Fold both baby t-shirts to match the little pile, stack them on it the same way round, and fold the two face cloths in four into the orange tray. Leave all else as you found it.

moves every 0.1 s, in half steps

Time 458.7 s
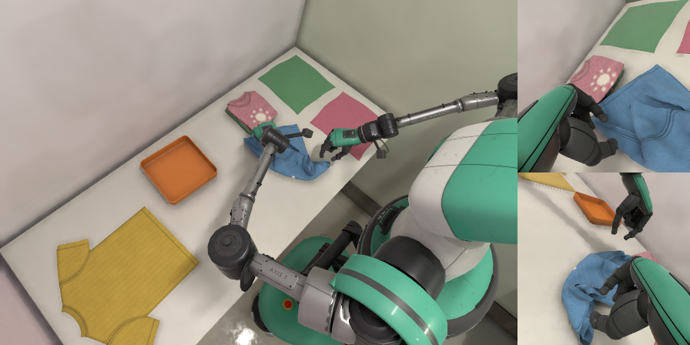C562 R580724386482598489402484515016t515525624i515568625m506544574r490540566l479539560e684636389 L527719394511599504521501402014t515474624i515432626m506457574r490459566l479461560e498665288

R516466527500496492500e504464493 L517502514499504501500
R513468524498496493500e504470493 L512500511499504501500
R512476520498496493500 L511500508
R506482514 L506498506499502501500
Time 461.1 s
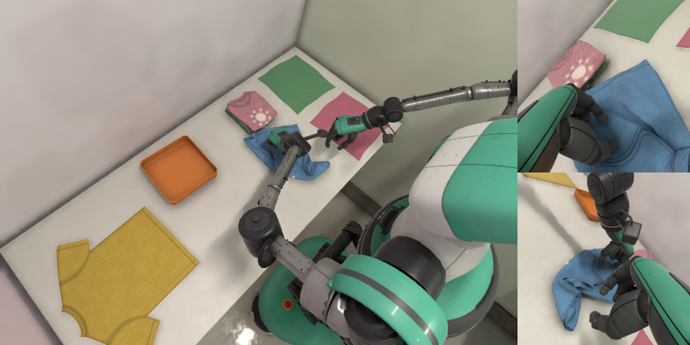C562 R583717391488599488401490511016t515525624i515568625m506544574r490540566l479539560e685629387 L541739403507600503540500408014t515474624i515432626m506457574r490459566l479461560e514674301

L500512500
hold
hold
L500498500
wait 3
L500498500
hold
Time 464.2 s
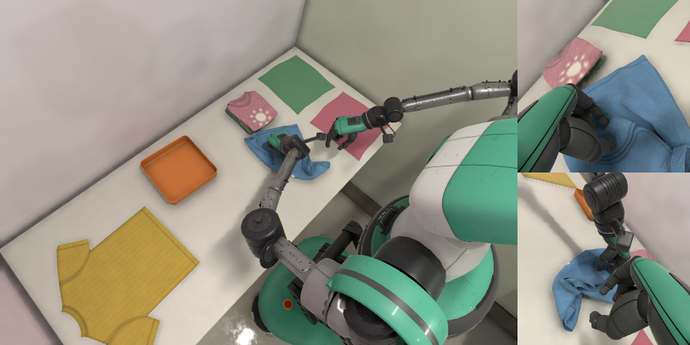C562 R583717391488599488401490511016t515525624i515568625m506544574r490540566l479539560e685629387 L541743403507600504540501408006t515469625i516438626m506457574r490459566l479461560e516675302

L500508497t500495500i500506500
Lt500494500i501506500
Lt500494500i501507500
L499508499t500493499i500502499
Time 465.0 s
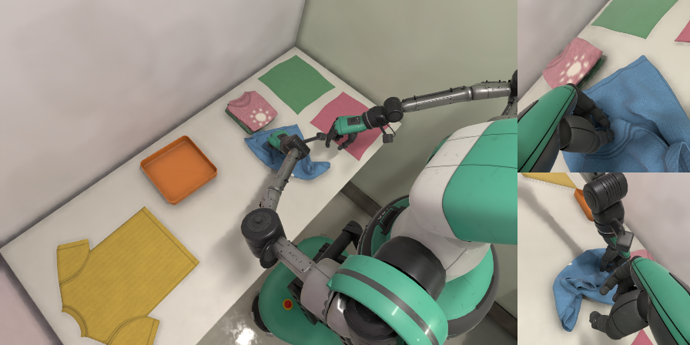C562 R583717391488599488401490511016t515525624i515568625m506544574r490540566l479539560e685629387 L541742403507600503540501408000t515459625i515440626m506457574r490459566l479461560e516675302

Lt500494500
Lt500495499i500503500
Lt501485494i502516495m500500498r500500499l500500499
Lt503473488i505527489m500500497r500500497l500500497
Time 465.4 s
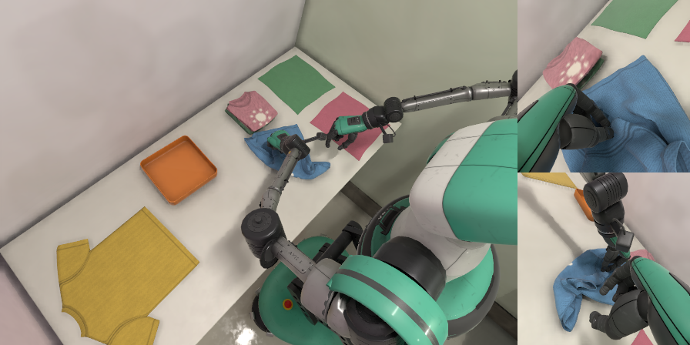C562 R583717391488599488401490511016t515525624i515568625m506544574r490540566l479539560e685629387 L541742403507600503540501408000t515457625i516442626m506457573r490459565l479461559e516675302

Lt504466483i507533483m500500497
Lm500500497r500500497
Lm500500497r500500497l501499498
Lm500500497l501499498
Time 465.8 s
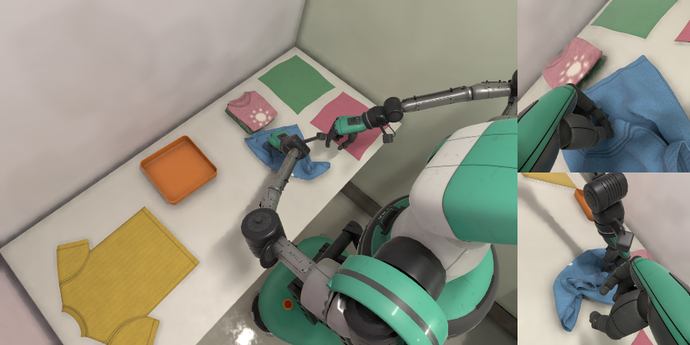C562 R583717391488599488401490511016t515525624i515568625m506544574r490540566l479539560e685629387 L541742403507600503540500408000t515456625i516443626m507456569r490459561l479460556e516675302

L499508499m500500497r500500497l501499498
Lm500500497r500500497l500500498
Lm500500497l500500498
L499506499m500500497r500499497l500500498
Lm500500497l500500498
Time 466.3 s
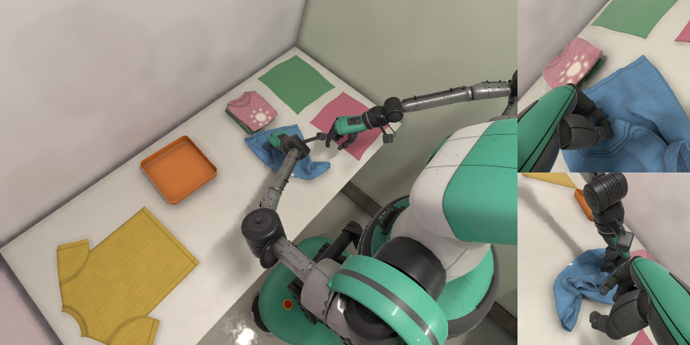C562 R583717391488599488401490511016t515525624i515568625m506544574r490540566l479539560e685629387 L541743403507600503540501408000t515456625i516443626m507456566r490459558l479459553e516675302

Ll500499498
Lm500499498r499499499
Ll500499499
Lr499499499
Lr500499499
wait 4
L499498499
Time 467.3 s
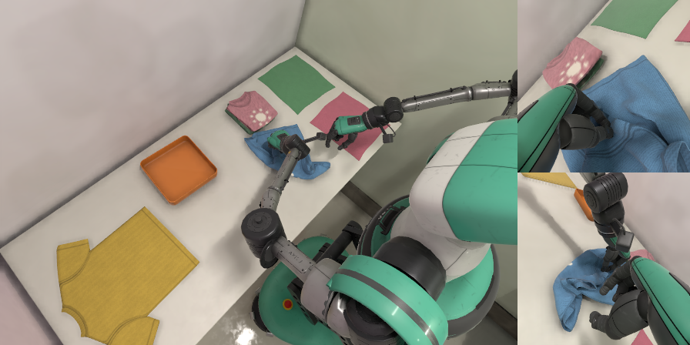C562 R583717391488599488401490511016t515525624i515568625m506544574r490540566l479539560e685629387 L541743403507600503540500408000t515456625i516443626m507455563r490457556l478458551e516675302

L500494497
L499488496
L499480496
L498472493
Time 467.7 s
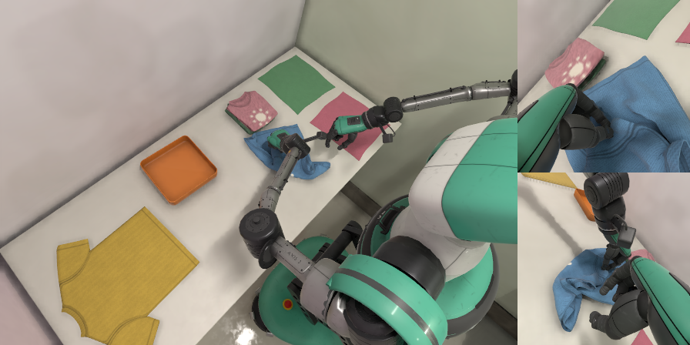C562 R583717391488599488401490511016t515525624i515568625m506544574r490540566l479539560e685629387 L541740403507600503540500408000t515456625i516443626m507455563r490457556l478458551e515675301

L498468493
L498470490503500500500
L497470489504500499500
L497472486506500497500
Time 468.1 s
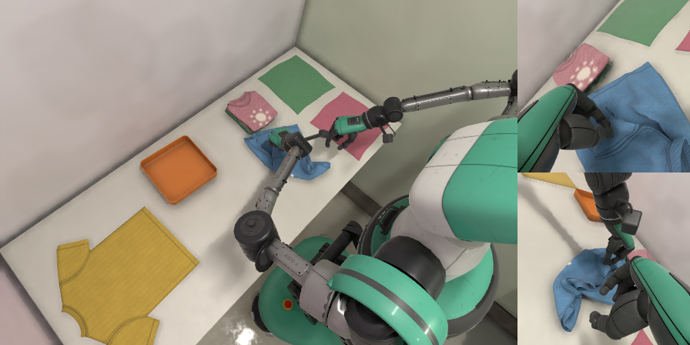C562 R583717391488599488401490511016t515525624i515568625m506544574r490540566l479539560e685629387 L540734401507600505540502408000t515456625i516443626m507455563r490457556l478458551e511673299

L495472485508500497500
L497474480510500496500
L495474479510500496500
L494474477508500497500e474494472
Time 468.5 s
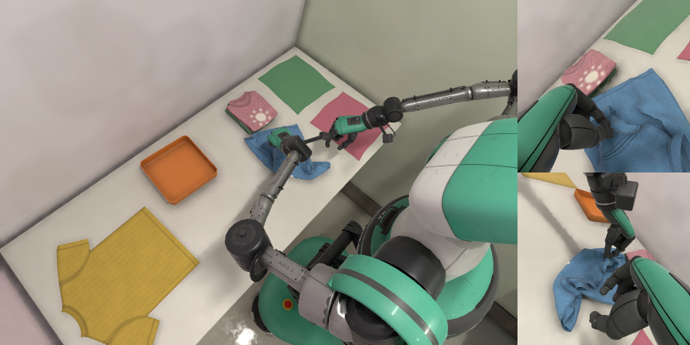C562 R583717391488599488401490511016t515525624i515568625m506544574r490540566l479539560e685629387 L540728397509599511540507409000t515456625i516443626m507455563r490457556l478458551e507673293

L495478476508500497500e475494471
L494480475508500497500
L494482475507500496500
L494484475508498497500
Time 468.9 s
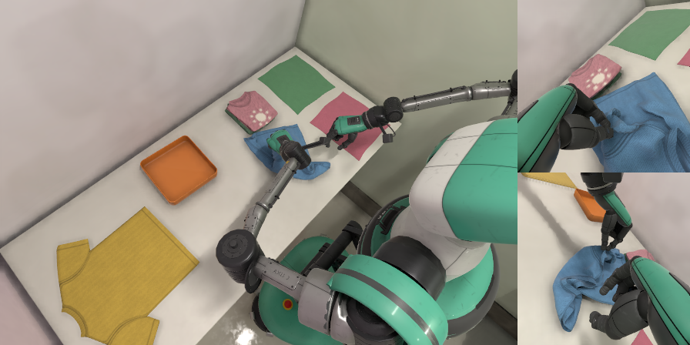C562 R583717391488599488401490511016t515525624i515568625m506544574r490540566l479539560e685629387 L539724392511598517540512409000t515456625i516443626m507455563r490457556l478458551e502673287

L495486473508498497500
L497488472508500497500
L494488472508500497500
L492488470508500497500
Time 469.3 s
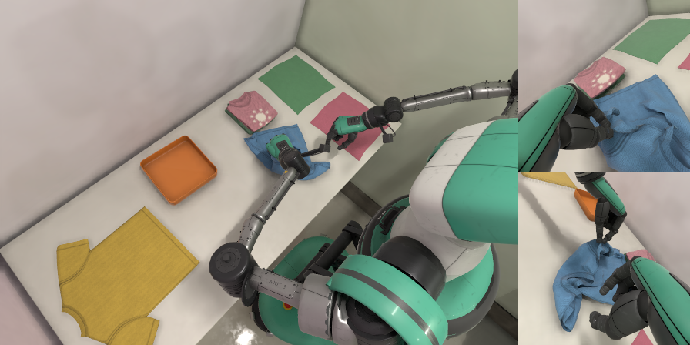C562 R583717391488599488401490511016t515525624i515568625m506544574r490540566l479539560e685629387 L538721387512596524541517411000t515456625i516443626m507455563r490457556l478458551e499674279

L494490469508498497500
L494492469508498497500
L495494473506500497500
L495496479504500499500
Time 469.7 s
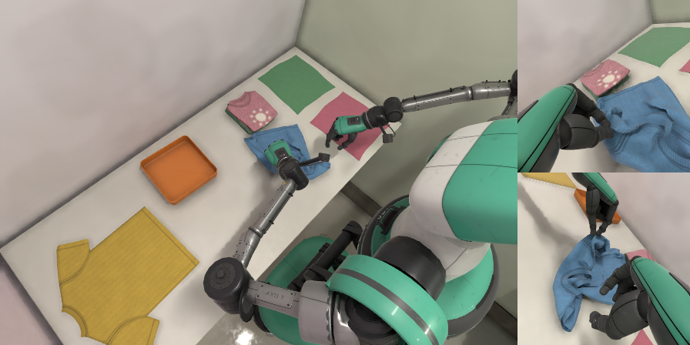C562 R583717391488599488401490511016t515525624i515568625m506544574r490540566l479539560e685629387 L537719381514595529542521412000t515456625i516443626m507455563r490457556l478458551e497675271

L497498483504500499500
L498498490
hold
hold
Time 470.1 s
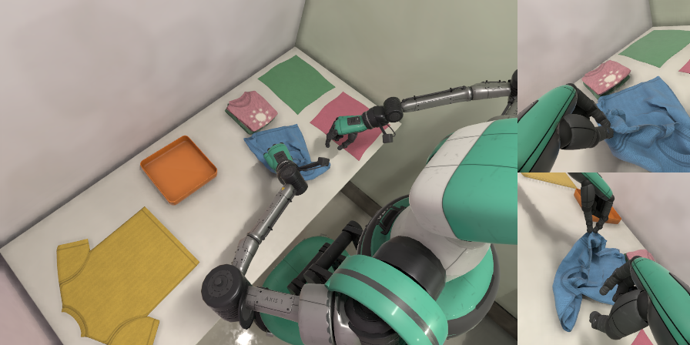C562 R583717391488599488401490511016t515525624i515568625m506544574r490540566l479539560e685629387 L536719379514594531543522412000t515456625i516443626m507455563r490457556l478458551e496675269

L500500500
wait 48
R496504496501496499500t500502500i500497500
R491510492501490499500t500506499i501493499m500500498r500500499l500500499
R486518486501486496500t500501500i500498500m499500500r500500501l501500500
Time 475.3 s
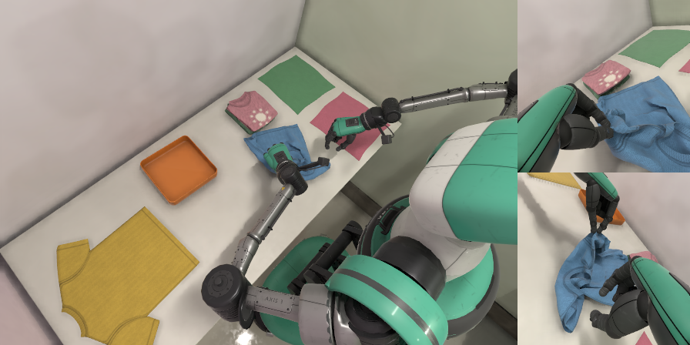C562 R582718390490599488401490507011t515529624i516564625m506544573r490540566l479539559e684631388 L536719379514594531543522412000t515456625i516443626m507455563r490457556l478458551e496675269

R483522483503482494500i500501500l500500501
R481526482504480493500m500500501r500500501l500500501
R483530483504478493500i499502500
R484532485503476491500
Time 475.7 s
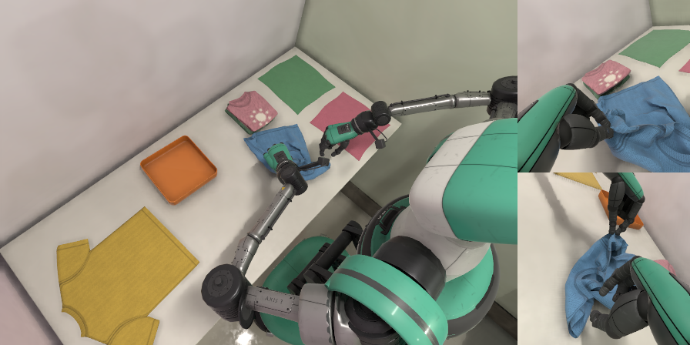C562 R579724387496599489400495492013t515527624i515566625m506544574r490540567l479539560e682642390 L536719379514594531543522412000t515456625i516443626m507455563r490457556l478458551e496675269

R486534486501476493500
R487534488503478494500
R493536490503480494500
R494536494
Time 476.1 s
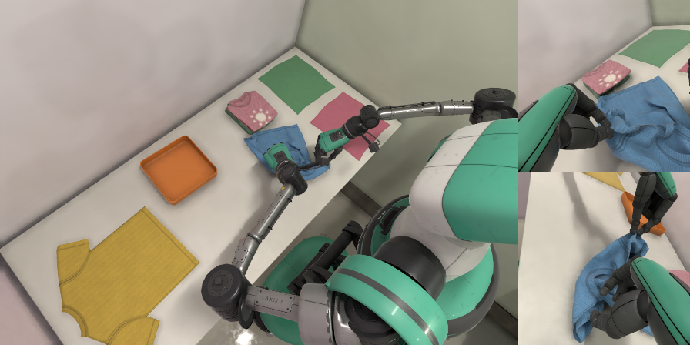C562 R577731385502600491403500477014t515527624i515567625m506544574r490540567l479539560e678654391 L536719379514594531543522412000t515456625i516443626m507455563r490457556l478458551e496675269

R496536496501496499500
R499534496
R500532497
R499526499
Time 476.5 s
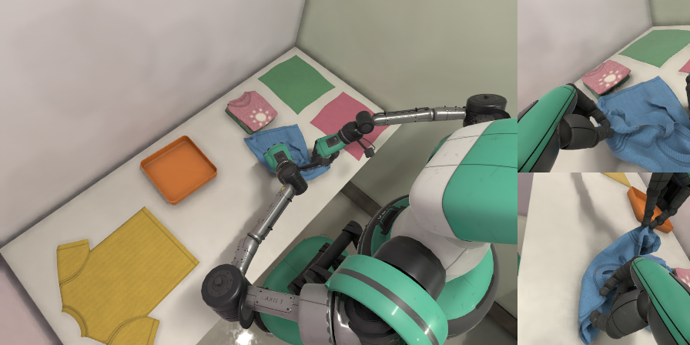C562 R577738384502600491403500476014t515527624i515567625m506544574r490540567l479539560e677660390 L536719379514594531543522412000t515456625i516443626m507455563r490457556l478458551e496675269

R499520499
R500510500
hold
R500500500
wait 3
R500502500
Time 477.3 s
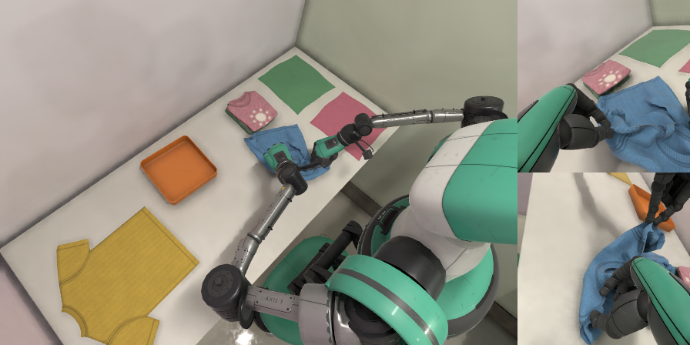C562 R576740384502600491403500477014t515527624i515567625m506544574r490540567l479539560e676661390 L536719379514594531543522412000t515456625i516443626m507455563r490457556l478458551e496675269

R500504500
R501506499
R501508499
R500508497
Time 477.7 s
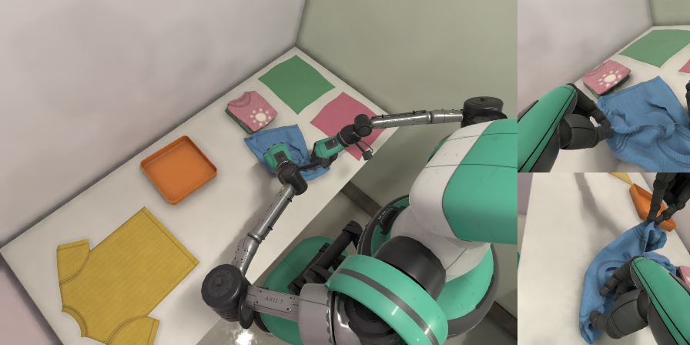C562 R576742384502600491403500477014t515527624i515567625m506544574r490540567l479539560e676662390 L536719379514594531543522412000t515456625i516443626m507455563r490457556l478458551e496675269

R499508499
R500506500
R501506499
R501506499
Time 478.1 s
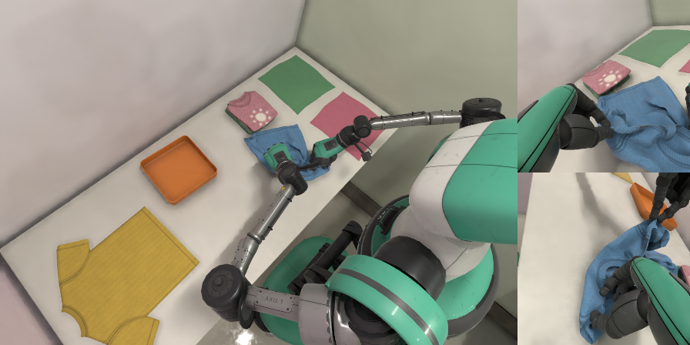C562 R576743384502600491403500477014t515527624i515567625m506544574r490540567l479539560e676663390 L536719379514594531543522412000t515456625i516443626m507455563r490457556l478458551e496675269

R501506499
hold
R501506499
Rt500500501
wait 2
Ri500501501
hold
Rt500503500i500500501
Rt500507500i501494500
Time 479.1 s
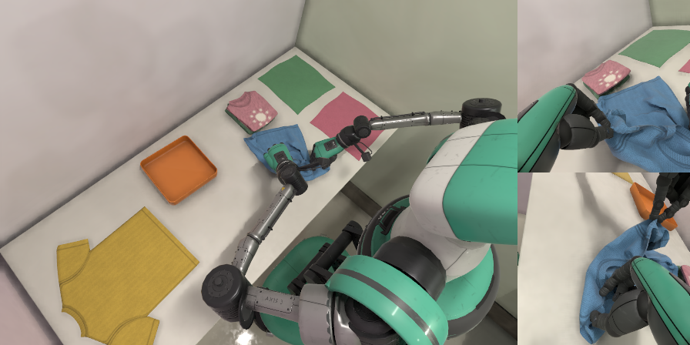C562 R576743384502600492403500477013t515527625i515566626m506544574r490540567l479539560e676663390 L536719379514594531543522412000t515456625i516443626m507455563r490457556l478458551e496675269

hold
R501506499t500507499i501493499
Rt500507499i501493499
Rt500507499
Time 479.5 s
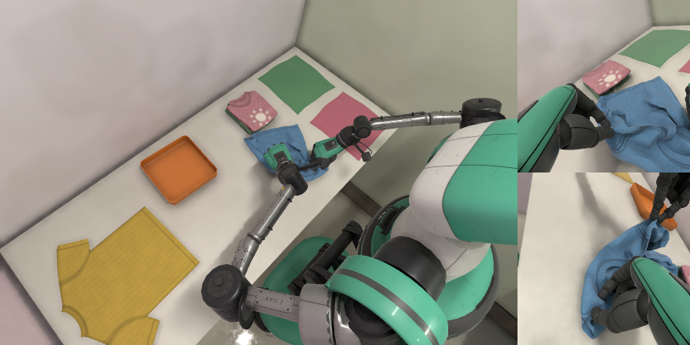C562 R576743384502600492403500477004t515533625i516560626m506544574r490540567l479539560e676663390 L536719379514594531543522412000t515456625i516443626m507455563r490457556l478458551e496675269

Ri500495500
Rt499506500i500495500
Rt499506500i500494500
Rt500503499i501492499
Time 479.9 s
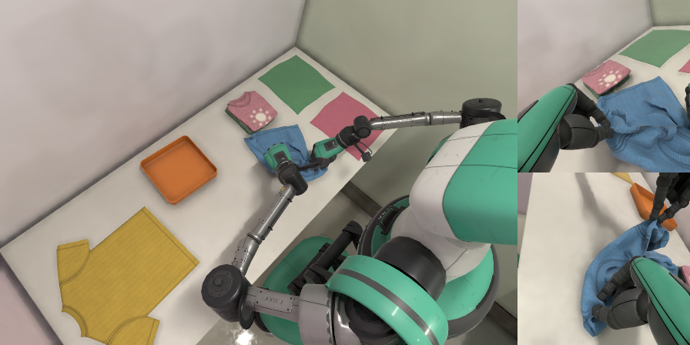C562 R576743383502600491403500477000t515536626i516558627m506544574r490540567l479539560e676663390 L536719379514594531543522412000t515456625i516443626m507455563r490457556l478458551e496675269

R501506501t500501499i501491498
Rt501515495i503486495m500500499r500500499l500500499
Rt502527491i504477490m500500497r500500497l501500497
Rt503537484i506468483
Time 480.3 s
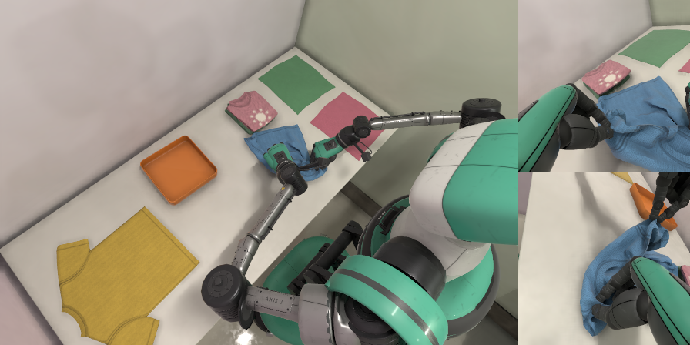C562 R576743384502600491403500477000t516537625i517554626m506544573r490540566l479539559e676663390 L536719379514594531543522412000t515456625i516443626m507455563r490457556l478458551e496675269

Rt503536483i506468482m500500497r500500497
Rm500500497r500500497l501500497
Rm500500497r500500497
Rm500500497r500500497
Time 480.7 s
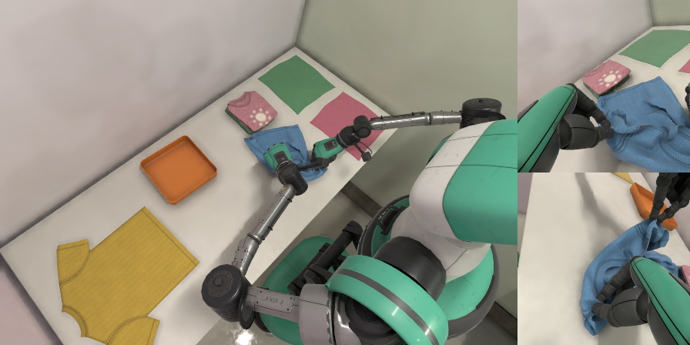C562 R576743384502600491403500477000t516538625i516555626m506544569r490540561l480539555e676663390 L536719379514594531543522412000t515456625i516443626m507455563r490457556l478458551e496675269

Rm500500497r500500497l500500498
Rm500500497l500500498
Rm500500497r500501497l500500498
Rm500500497l500501498
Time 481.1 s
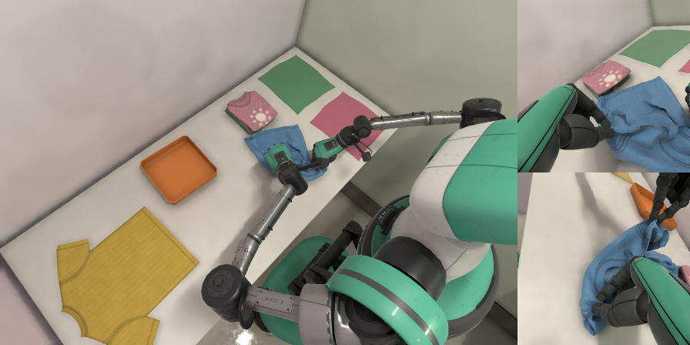C562 R576743384502600491403500477000t516538625i516555626m506544565r491540558l479539553e676663390 L536719379514594531543522412000t515456625i516443626m507455563r490457556l478458551e496675269

hold
Rm500501498r499501499
Rl500501499
Rr499501499
Rr500501499l500501499
hold
Rr500502499l500501500
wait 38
R500496503 L497496497
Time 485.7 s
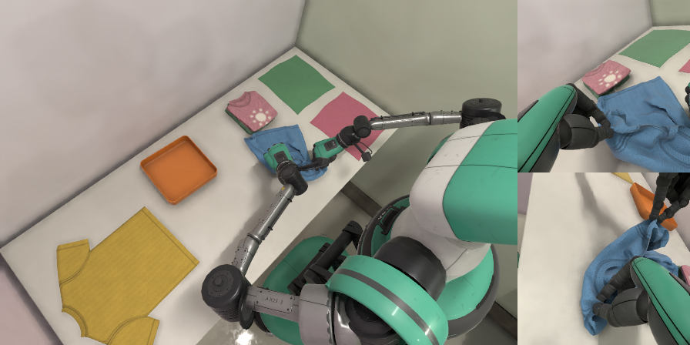C562 R576743384502600491403500477000t516539625i516555626m506545563r490543556l478542551e676663390 L536719379514594531543522412000t515456625i516443626m507455563r490457556l478458551e496675269

R499486504499502501500 L497490494497502500500
R496476507500504503500 L496484490497506500500e487480496
R493466507499506504500 L496482487497506500500e484476493
R492458509499508504500 L493480485497506500500
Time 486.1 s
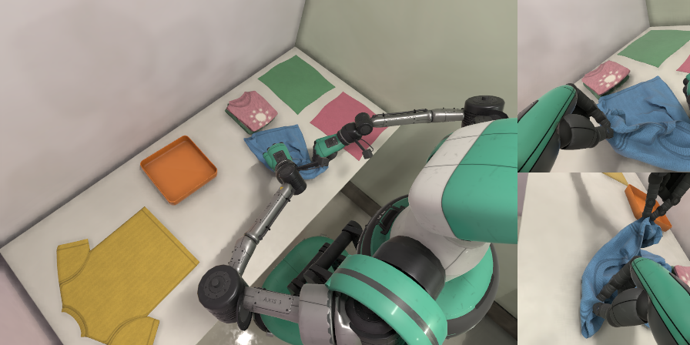C562 R575739385500600491402498479000t515539625i516555626m506545563r490543556l478542551e677660390 L535717377515594529540521411000t515456625i516443626m507455563r490457556l478458551e494672267

R492454509497508506500 L494476486497508500500
R493454510497508506500 L491474486494508500500
R492452511499506504500 L493474487494508500500
R490452513499506504500 L491476489497508500500
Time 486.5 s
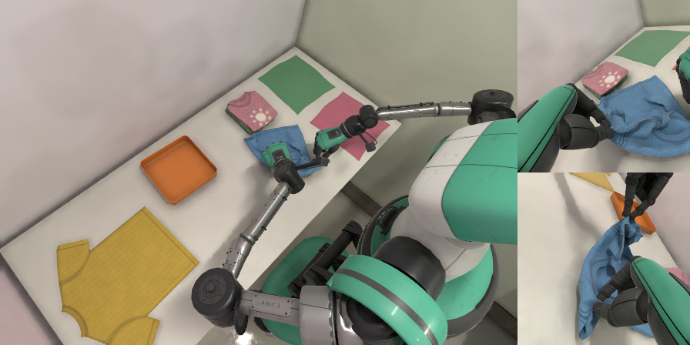C562 R574729387496599489401495484000t515539625i516555626m506545563r490543556l478542551e678655391 L534712374516595525535518408000t515456625i516443626m507455563r490457556l478458551e492667265

R490454510497506506500 L491476489497506500500
R490454510497508506500 L491476489499504501500
R489454509499508504500 L491476492500504503500
R489452509500506506500 L491478492
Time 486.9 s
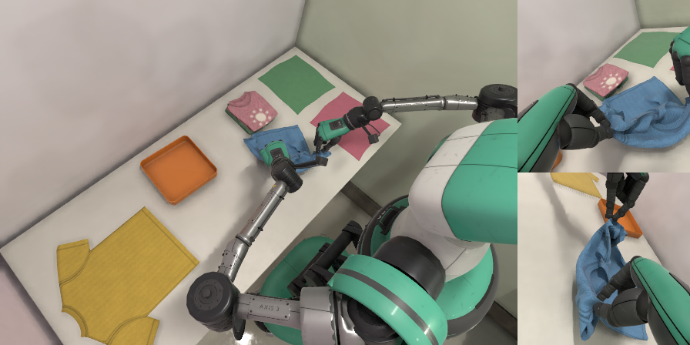C562 R571720389492599488401491490000t515539625i516555626m506545563r490543556l478542551e679651391 L532707372516596524532518407000t515456625i516443626m507455563r490457556l478458551e490664263

R490452510499506507500 L490478490500502503500
R490454507497506506500 L490478490500502503500
R489454509497506506500 L491478492500502503500
R487454507499506504500 L491478492500502503500
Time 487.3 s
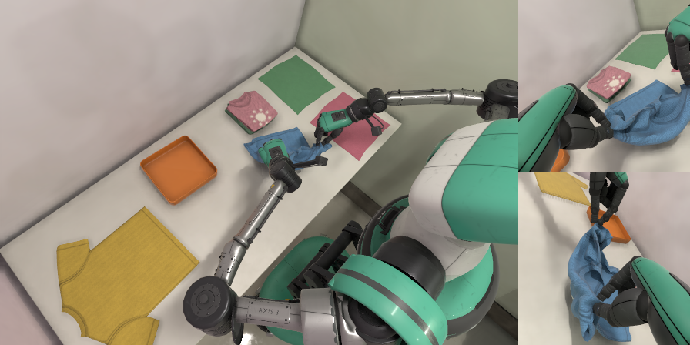C562 R569710391488598488401487494000t515539625i516555626m506545563r490543556l478542551e680647391 L531702370515596524530519407000t515456625i516443626m507455563r490457556l478458551e489661261

R487452510499506504500 L491478492500502503500
R489454509497506506500 L491478492500502503500
R487454510499506507500 L491476492500502503500
R486454509500506506500 L494476492500502503500
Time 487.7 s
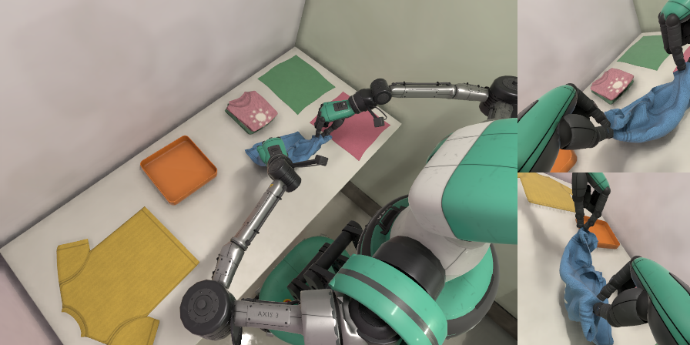C562 R566701393484598487401483498000t515539625i516555626m506545563r490543556l478542551e680644391 L529698368513596524528519406000t515456625i516443626m507455563r490457556l478458551e488659259

R486454509499506504500 L494476494500502503500e494480494
R486456512497506506500 L494476494500502503500
R486458512497506506500 L494476494500502503500
R486456512500506506500 L496474496503502503500
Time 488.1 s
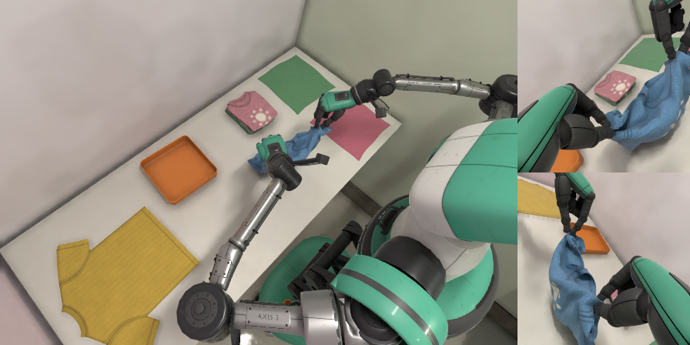C562 R563692395480597487402480503000t515539625i516555626m506545563r490543556l478542551e680643392 L528693367511596524527520406000t515456625i516443626m507455563r490457556l478458551e487655258

R485456513500504506500 L494472497
R485458513 L492472500504502501500
R483458514500500506500 L489472503504500501500
R482458516 L487472504504500501500
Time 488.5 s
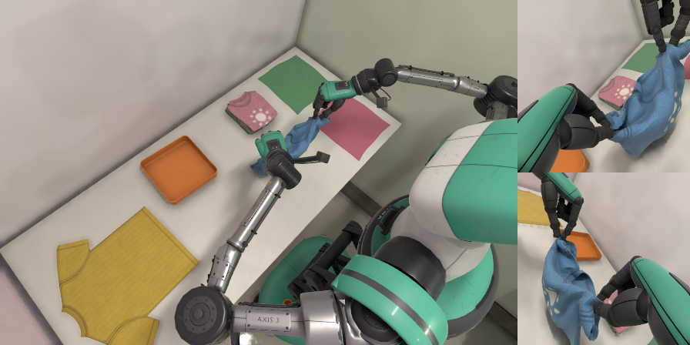C562 R560683398477596487403477505000t515539625i516555626m506545563r490543556l478542551e678646393 L526687367510596526526523406000t515456625i516443626m507455563r490457556l478458551e486653256

R482460516501502504500 L485470507503500500500
R481460517501502504500 L483470509503500500500
R481460517500502506500 L480468512504500501500
R479460519 L480468515506500500500
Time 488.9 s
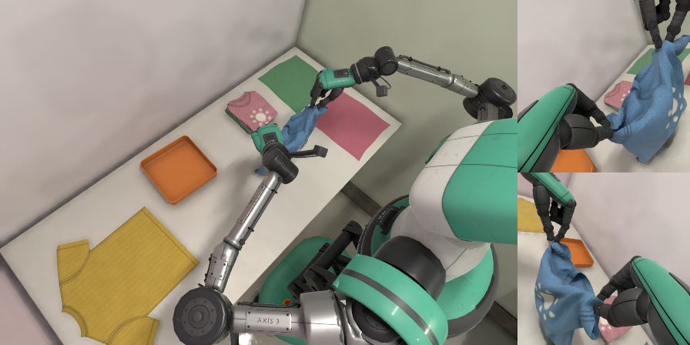C562 R556675401473596488404474506000t515539625i516555626m506545563r490543556l478542551e674651395 L523681369510595529526525407000t515456625i516443626m507455563r490457556l478458551e486651256

R479460519500502503500 L479468516506500500500
R479460519501502504500 L479468516504500501500
R479462519500502506500 L479466516504500501500e497480506
R479464519 L481468517504500501500
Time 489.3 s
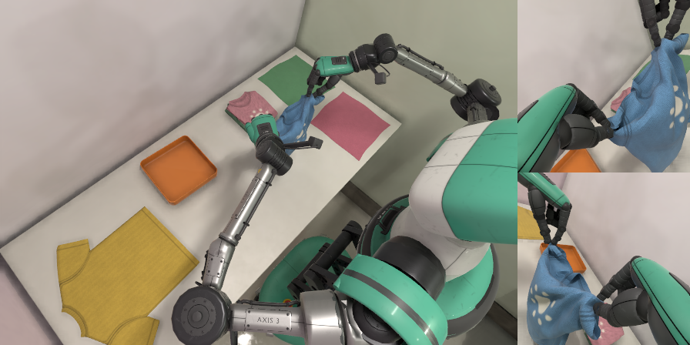C562 R551667405471595488404471507000t515539625i516555626m506545563r490543556l478542551e667655397 L518675372509594532525529408000t515456625i516443626m507455563r490457556l478458551e486649257

R481468517500500503500 L482472516
R485474513501500504500 L485476513503500500500
R489482509 L489482509
R494488506 L494490506501500501500
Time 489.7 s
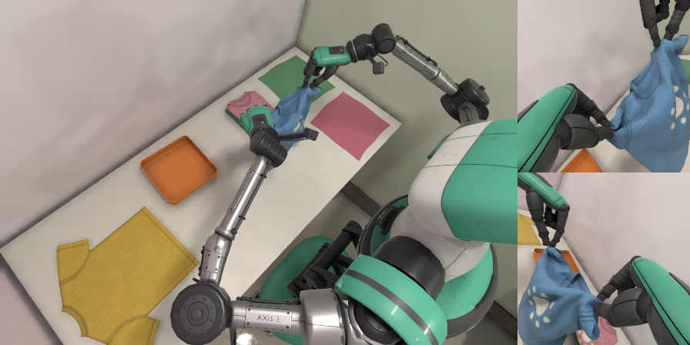C562 R548662408469594489405469507000t515539625i516555626m506545563r490543556l478542551e662657399 L515670375509594533525530408000t515456625i516443626m507455563r490457556l478458551e485646258

hold
hold
hold
hold
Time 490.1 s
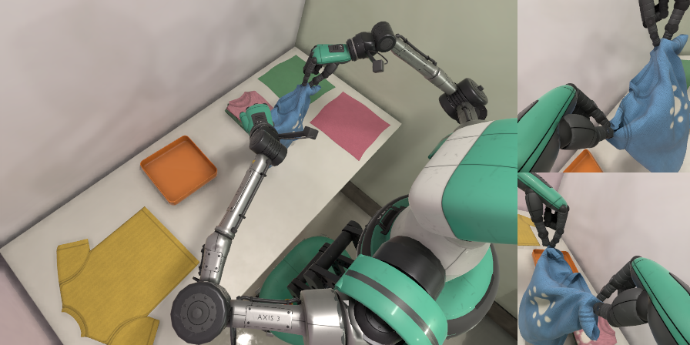C562 R547661408469594489405469507000t515539625i516555626m506545563r490543556l478542551e661657400 L515670375509594534525531408000t515456625i516443626m507455563r490457556l478458551e485646258

hold
L501500499
hold
hold
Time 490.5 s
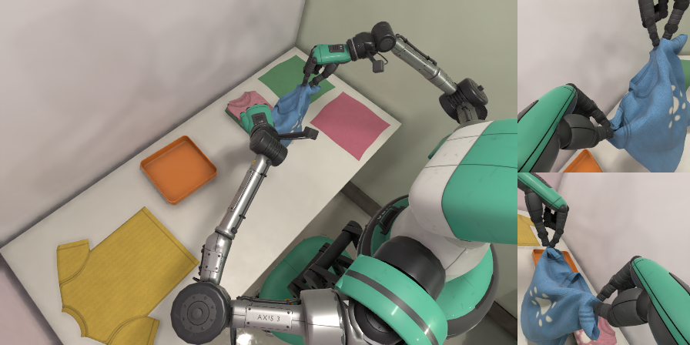C562 R547661408469594489405469507000t515539625i516555626m506545563r490543556l478542551e661657400 L515670375509594534525531408000t515456625i516443626m507455563r490457556l478458551e485646258

hold
hold
hold
hold
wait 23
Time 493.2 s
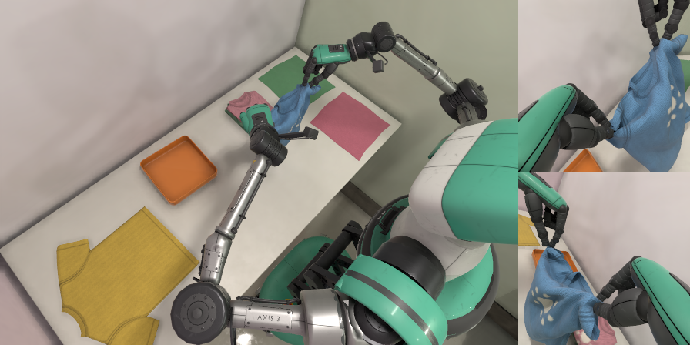C562 R547661408469594489405469507000t515539625i516555626m506545563r490543556l478542551e661657400 L515670375509594534525531408000t515456625i516443626m507455563r490457556l478458551e485646258

hold
hold
hold
hold
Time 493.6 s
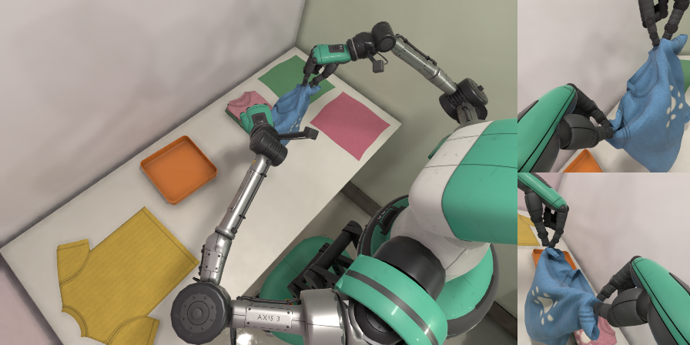C562 R547661408469594489405469507000t515539625i516555626m506545563r490543556l478542551e661657400 L515670375509594534525531408000t515456625i516443626m507455563r490457556l478458551e485646258

hold
hold
hold
hold
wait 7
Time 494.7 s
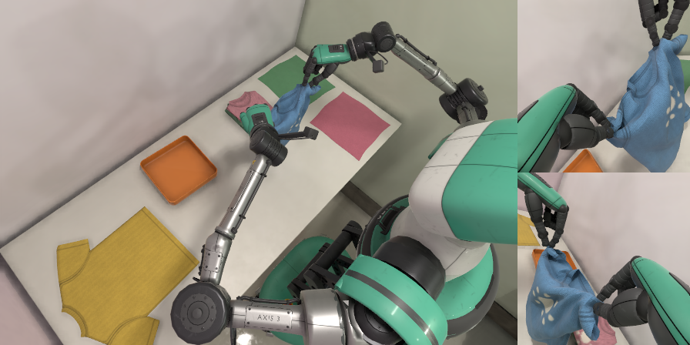C562 R547661408469594489405469507000t515539625i516555626m506545563r490543556l478542551e661657400 L515670375509594534525531408000t515456625i516443626m507455563r490457556l478458551e485646258

hold
hold
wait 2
R493500504 L493494504
R486502512 L483488509
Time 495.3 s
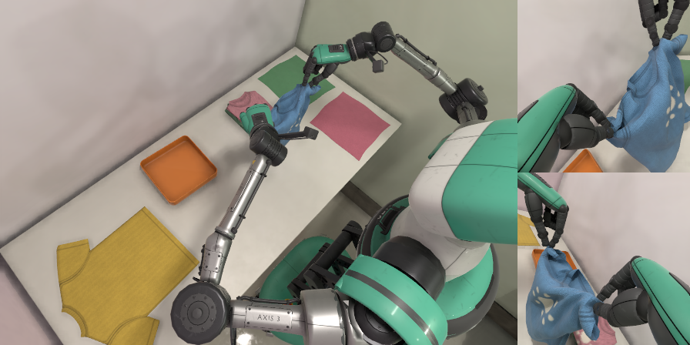C562 R547661409469594489405469507000t515539625i516555626m506545563r490543556l478542551e661657400 L514669376509594534525531408000t515456625i516443626m507455563r490457556l478458551e485646258

R479504522500502503500 L473484516503500500500
R475506526 L469484520
R472510529500500503500 L466486523504500501500
R469514529500500503500 L465490525504500501500
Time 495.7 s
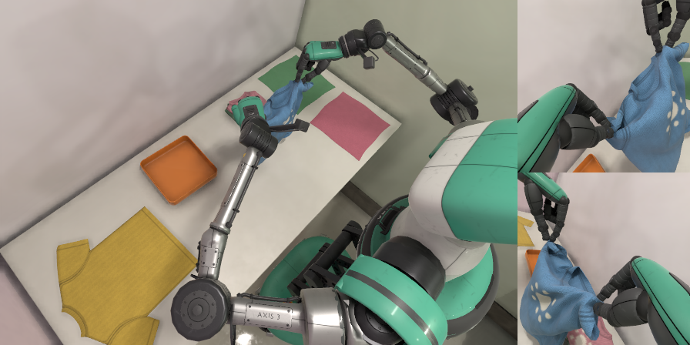C562 R542663413467594488406468507000t515539625i516555626m506545563r490543556l478542551e655660401 L508666379508593535525532409000t515456625i516443626m507455563r490457556l478458551e485646260

R471516530e473508505 L467494526504498501500
R472518529501502504500 L469498526
R474522530 L471506527
R472528529 L472516529
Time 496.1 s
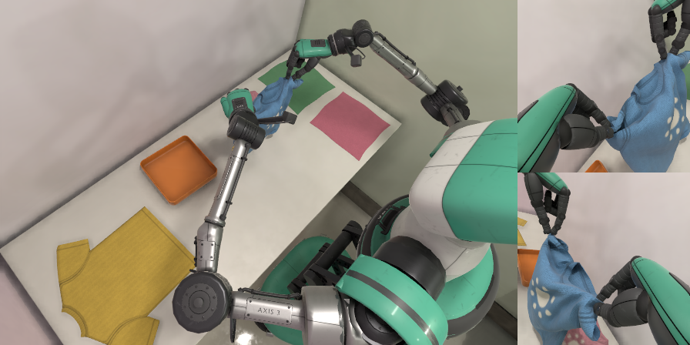C562 R536667419465593489406466508000t514539625i516555626m506545563r490543556l478542551e649662401 L501666385508593537525534409000t515456625i516443626m507455563r490457556l478458551e486646263

R478532523 L478526523
R486536514500500500500 L486532514
R499536501 L500534500
R510536490500500497500 L510534490500500500500e500510492
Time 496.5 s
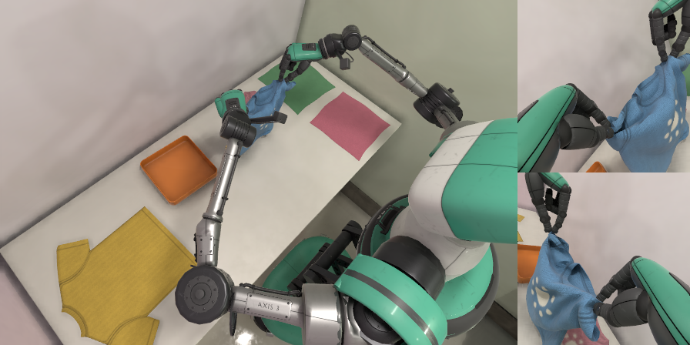C562 R532674422465593488406466508000t514539625i516555626m506545563r490543556l478542551e646665401 L498672388508593537525534409000t515456625i516443626m507455563r490457556l478458551e486649265

R519536480 L519536480497500500500e498506484
R524536476500500497500 L524536476
R525536474500500497500 L525536474496500499500
R525536474500500497500 L525536474
